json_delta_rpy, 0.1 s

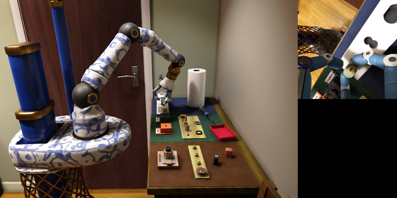R 373 337 62, -39 1 -92, 92 3 -39, 24, tips 0 -17 129, 21 7 131, -21 7 131. Base. Camera 368 -919 554, -5 93 -35, 100 4 -4

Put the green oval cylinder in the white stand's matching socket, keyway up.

{"arm": {"position": {"x": -0.2, "y": -0.2, "z": -2.0}, "grip": 0.07}}
